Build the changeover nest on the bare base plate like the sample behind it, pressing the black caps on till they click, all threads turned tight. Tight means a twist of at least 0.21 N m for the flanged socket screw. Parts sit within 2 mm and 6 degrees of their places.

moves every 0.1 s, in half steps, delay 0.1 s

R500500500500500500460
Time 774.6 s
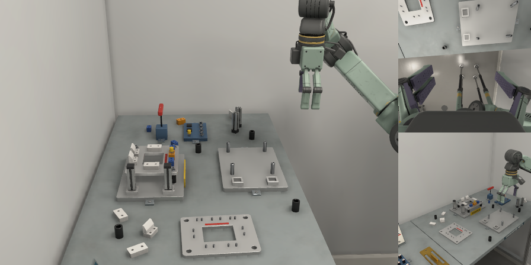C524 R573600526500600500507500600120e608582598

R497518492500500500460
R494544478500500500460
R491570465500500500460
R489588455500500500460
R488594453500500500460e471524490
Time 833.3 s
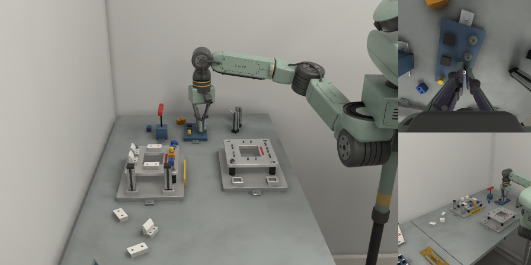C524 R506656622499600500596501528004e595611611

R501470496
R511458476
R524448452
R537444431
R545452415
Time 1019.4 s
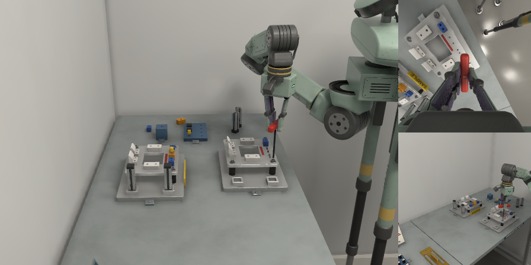C524 R558624544500600500594500466014e555597627

R502500500500390500500e500500500
R502500500500390500500e498502498
R500500500500390500500e500500500
R500500500500392500500e504496501
R500500500500392500500e500500500
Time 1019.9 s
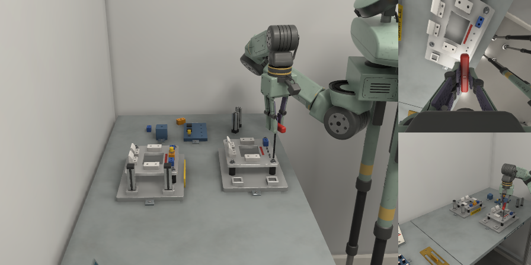C524 R558624544500600500582500557014e555597627

R500500500500390500500e500500498
R500500500500390500500e502498500
R500500500500390500500e506494501
R500498500500390500500e498502498
R500500502500392500500e496504499
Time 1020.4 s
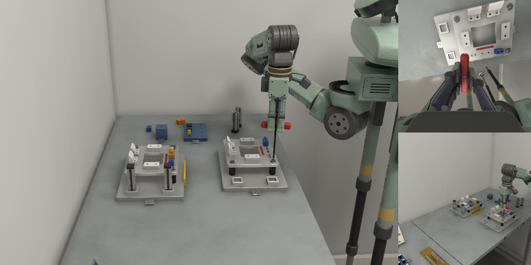C524 R558624544500600500500500600014e555597627

R500500500500390500500e500500500
R500500500502392502500e498500498
R500500500500394502500e500500498
R500502500500418500500e494508499
R500506500500446500500
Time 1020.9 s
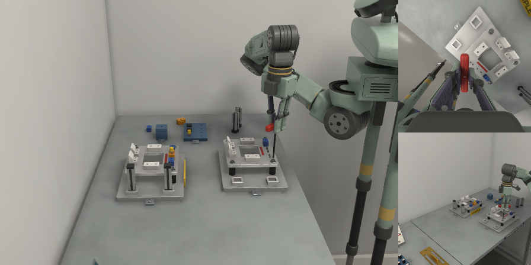C524 R558624544500600500421500561014e554598627

R500512500500472500500
R500514500502498500500
R500508500502544500500
R500504500500586500500
R500504502500608500500
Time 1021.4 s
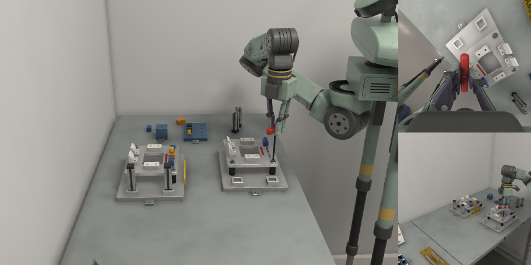C524 R558626544500600500433500574014e557595628

R500504500500612500500e553446517
R500504500500614500500e538462509
R500504500500612500500e519482504
R500504500500614500500e506494501
R500504500500614500500e498502498
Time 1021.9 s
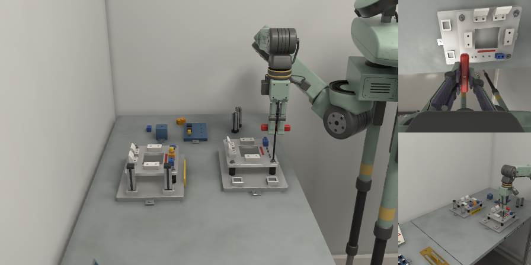C524 R558626544500600500524500597014e565587631

R500504500500616500500e494506499
R500504500500616500500e494506499
R500504500500612500500e502498500
R500504500500614500500e502498502
R500504500500616500500e500502502
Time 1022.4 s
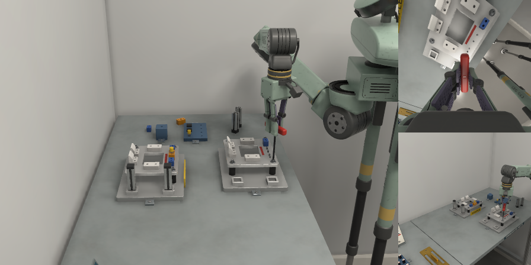C524 R558626544500600500595500531014e564587631

R500504500500612500500e496506501
R500504500500614500500e494508501
R500504500500614500500e502498502
R500504500500616500500e506494503
R500504500500616500500e502498502
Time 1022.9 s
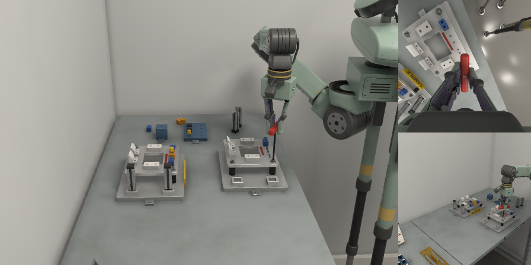C524 R558626544500600500578500438014e565587631

R500502500500616500500e494506501
R500502500500612500500e494506501
R500502500500612500500e502498502
R500502500500608500500e502500502
R500502500500570500500e498504502
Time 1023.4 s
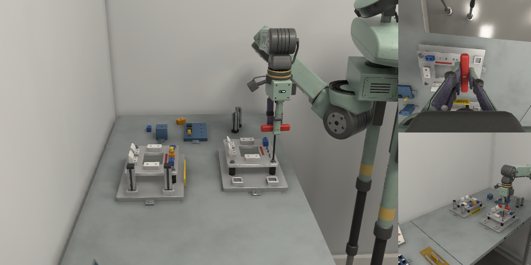C524 R558626544500600500491500400014e565587631

hold
hold
hold
R500502500500534500500e500500502
R500502500500562500500e510490503
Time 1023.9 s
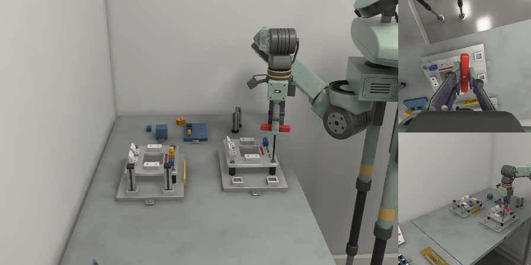C524 R558626544500600500472500404014e564588631

R500502500500552500500
hold
hold
hold
R500502500500494500500
R500502500500486500500
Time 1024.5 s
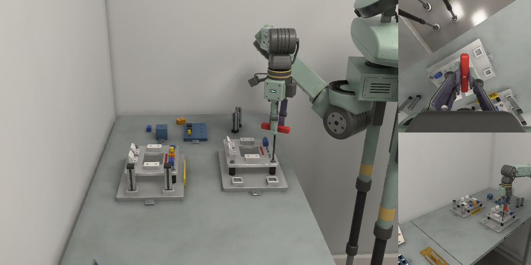C524 R558626544500600500452500412014e566586631

R500498502500488500500
R500492502
R500486500
R500482500500492500500
R500488500500456500500
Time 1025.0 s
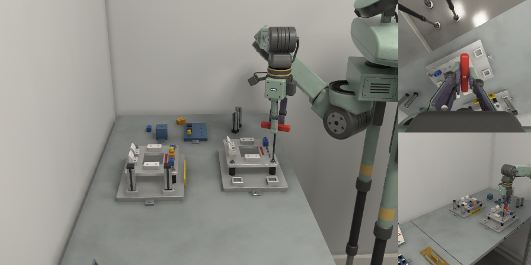C524 R558624544500600500458500409014e565587631

R500494500500418500500e443554481
R498500500502398500500e436562476
R498502498502396500500e466532484
R500500500500394500500e487514494
R502498500500394500500e498502500
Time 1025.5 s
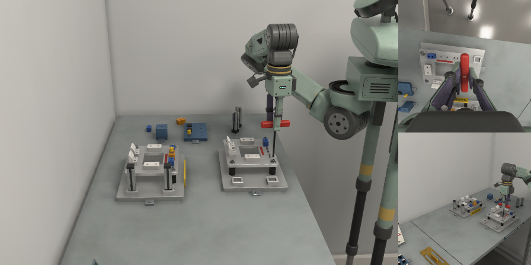C524 R558623544500600500531500405014e555596627

R500500500500396500500e502498502
R500500500500396500500e506494503
R500500500500394500500e500500502
R500500500500394500500e500500500
R500500500500392500500e494506497
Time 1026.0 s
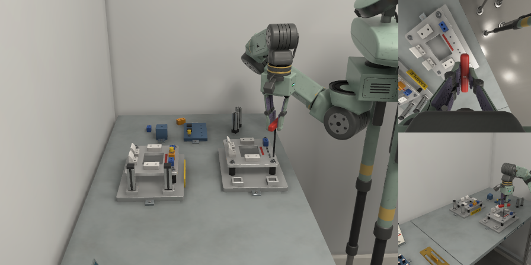C524 R558623544500600500595500469014e555596627

R500500500500392500500e498504498
R500500500500392500500e502498502
R500500500500396500500e502498500
R500500500500394500500e498502500
R500498502500398500500e504498503
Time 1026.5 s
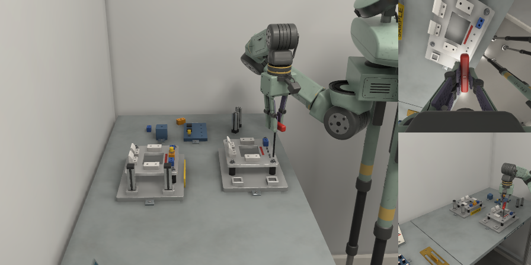C524 R558623544500600500581500559014e555597627

R500486518500422500500e510500511
R501472534500448500500e521496523
R499470551500464500500e539492539
R499476557502464500500e553488547
R500486561502464500500e555496549
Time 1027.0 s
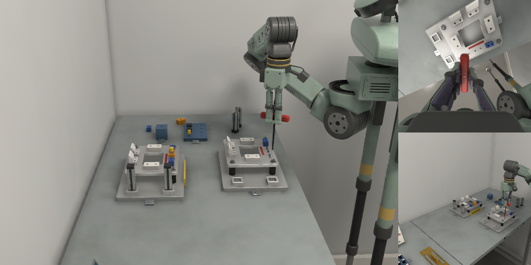C524 R558618551500600499537501593014e562596634

R500494563502464500500e559500551
R498498563500464500500e561506552
R500500563500464500500e563506548
R498500563502464500500e560508542
R498502563502464500500e560510538
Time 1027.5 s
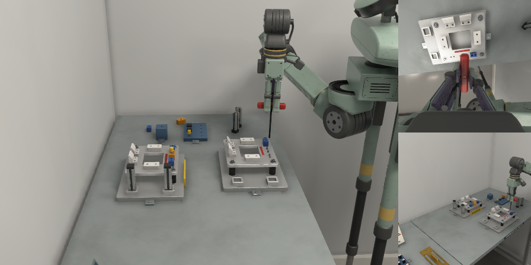C524 R558617567500600499506501600014e578597647

R498506559500466500500e553516535
R501514550500468500500e540524531
R501526538502470500500e534524526
R501532524502474500500e529518518
R502522512502484500500e520508512
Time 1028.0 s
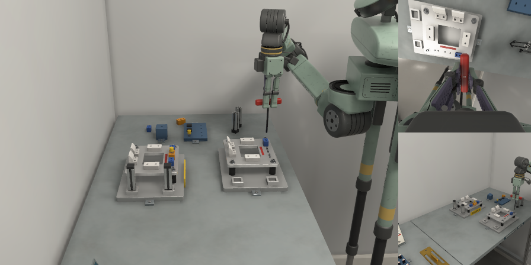C524 R558621580500600500477500597014e588602655

R501508504500494500500
hold
hold
R498504498e506496501
R496506497e514486500
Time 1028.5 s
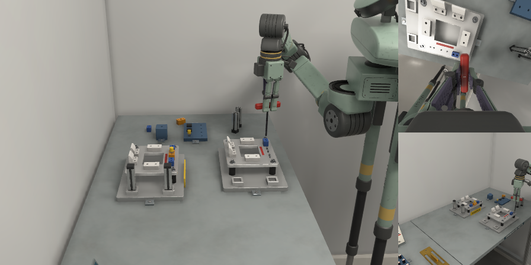C524 R558623581500600500472500596014e590603655

R496508499500498500500e518486502
R498506500e521488503
R500508500e523488503
R500508500e520488501
Re514492502
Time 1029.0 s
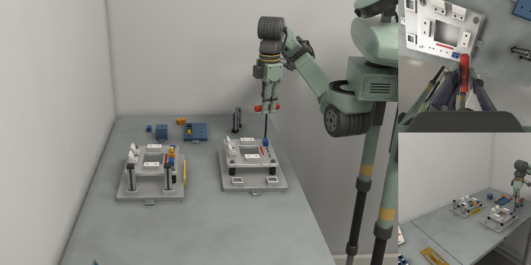C524 R557625581500600500471500596014e595599655

R500504500
hold
hold
R500504500500546500500
R500504500500592500500e565442489
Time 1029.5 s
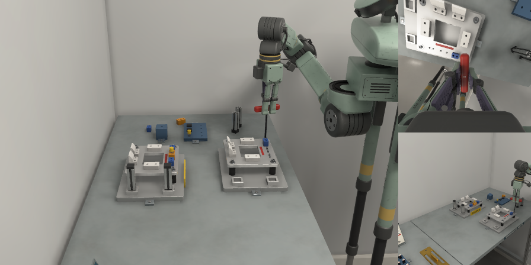C524 R557625581500600500482500598014e597596655

R500504500500614500500e559448488
R500504498500614500500e527476492
R500504498500616500500e506494497
R500504498498618500500e502502502
R500504500498618500500e500504502
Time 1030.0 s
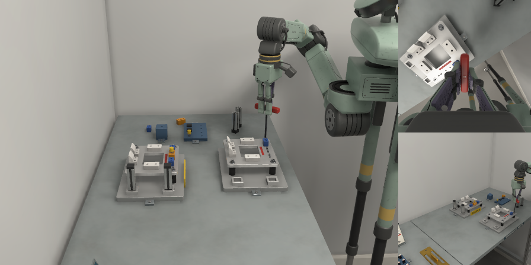C524 R557625581500600500573500568014e605589653

R498504500498618500500e495510505
R498502500498616500500e491512505
R500502498498616500500e492508501
R500502498500618502500e498504502
R500502498500618502500e500502500
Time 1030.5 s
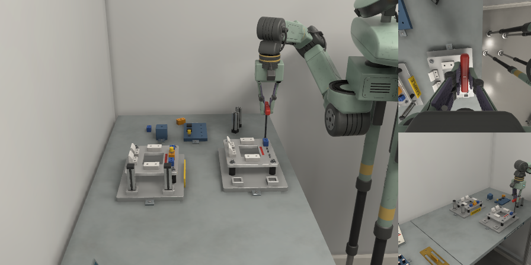C524 R557625581500600501596500472014e604590653

R498502500498616500500e502502502
R498502500498618500500e502502502
R498502500498618500500e502502502
R500502498500616502500e502502502
R500502498500616502500e502500502
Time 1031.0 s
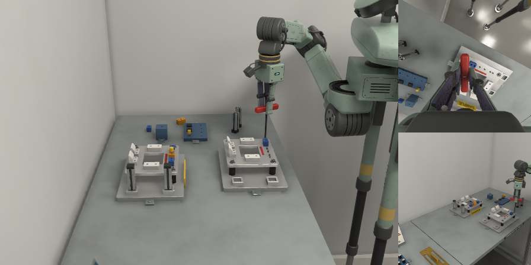C524 R557625581500600500527500404014e604590653

R500502500498618502500e502502500
R498502500498616500500e504502501
R498502500498616500500e502502502
R498502498500616502500e502500502
R500502500500616502500e502502502
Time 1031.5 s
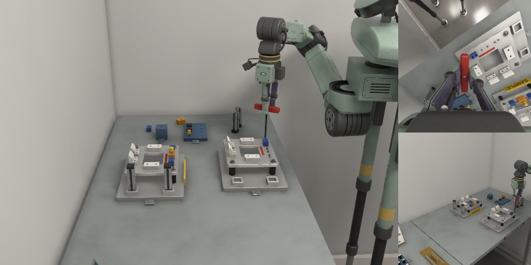C524 R557625581500600500431500428014e605589653

R500502500498614502500e502504502
R498502500498610502500e495510505
R498502500500572500500e490510503
R498502500500530500500
hold
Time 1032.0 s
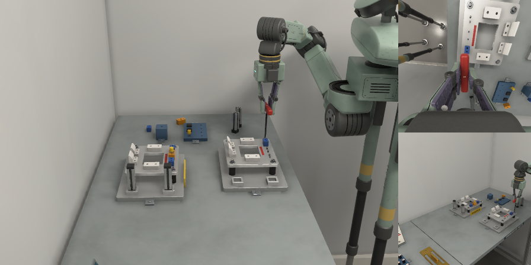C524 R557625581501600500400501491014e604590653

hold
R500496500
R500490500500496502500
R500488500500482502500
R500490500500464502500
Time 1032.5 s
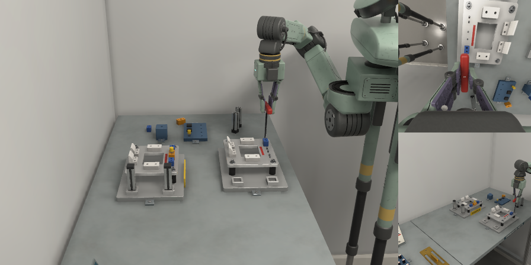C524 R557624581499600500401499487014e604591654

R498496500500434500500
R498498500500408498500e452538506
R500500500502394498500e472520504
R500500500502392500500e494500499
R500500498500394502500e502498500
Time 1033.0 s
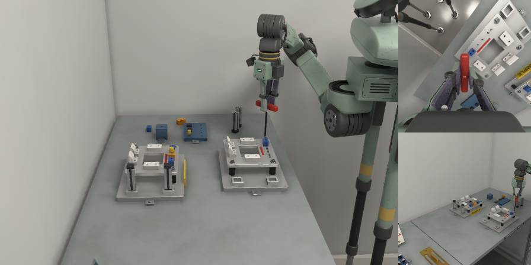C524 R557623581500600500438500421014e596597655

R500500498500392500500e504496499
R500500500500390500500e502498500
R500500500500390500500e502498500
R500500500500390500500e502500500
R500500500500392500500e494506501
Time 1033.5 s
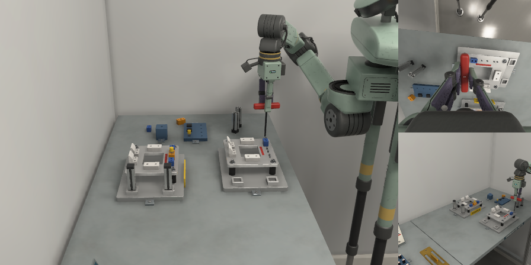C524 R557623581500600500529500404014e596596655

R500500500500392500500e494506501
R500500500500390500500e498502500
R502500500500392500500e502498500
R502498500500392500500e502498500
R500500500500390500500e502498500
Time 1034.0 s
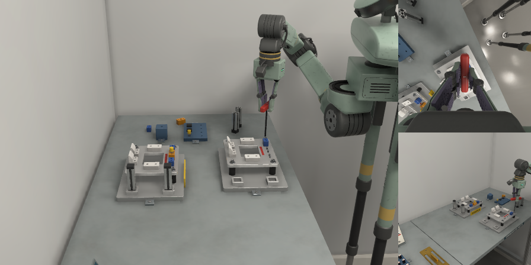C524 R557623581500600500595500470014e596597655

R500500500500392500500e502498500
R500500500500390500500e502496498
R500500500500390500500e504496499
R500500500500392500500e504498499
R500500500500390500500e502498500
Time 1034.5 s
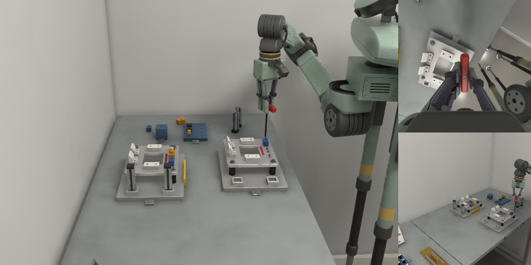C524 R557623581500600500580500560014e596596655

R500500500500388500500e492508501
R500500500500390500500e490508501
R500500500500390500500e494506501
R500498500500392502500e502498500
R500500500500390502500e502498500
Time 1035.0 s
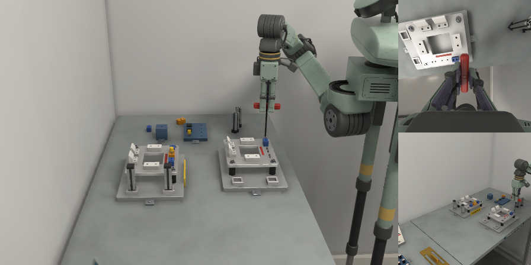C524 R557623581500600499495501600014e595598655

R500500500502396500500e496500501
R500504500502416500500e484514502
R500506500500446500500
R500504502500472500500
hold
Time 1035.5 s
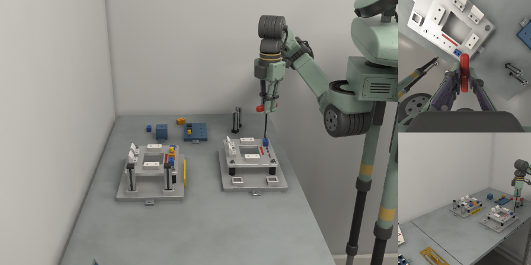C524 R557624581500600500437500578014e592601655

R500500500
hold
hold
R500506500
R502512500500508500500
R502510500500546500500e536474501
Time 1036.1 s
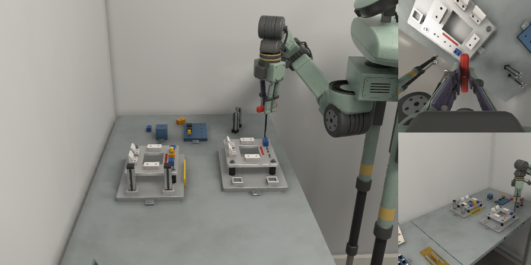C524 R557625581500600500437500578014e592601655

R500504500500588500500e570440495
R500504500500612500500
R500504500500616500500e549458489
R500504498500618500500e518484496
R500504498500620500500e504496499
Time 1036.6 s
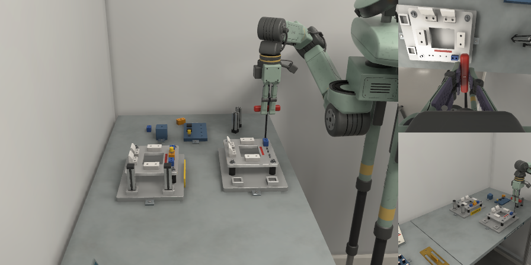C524 R557625581500600500513500599014e605590653

R500504498500620500500e504496499
R500504500498620500500e504502501
R500504500498620500500e495510505
R500504500498620500500e491512505
R500504498500620500500e494506503
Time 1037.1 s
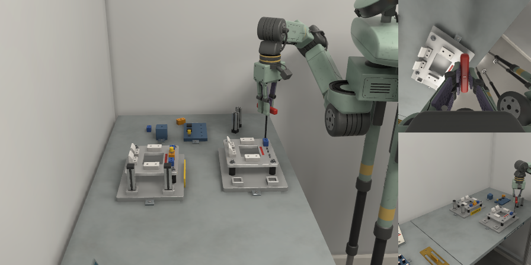C524 R557625581500600500592500538014e604590654

R500504498500618500500e502500500
R500504498498618500500e504500499
R500504500498618500500e504500501
R500504500498620500500e502502502
R500504498498618500500e502500500
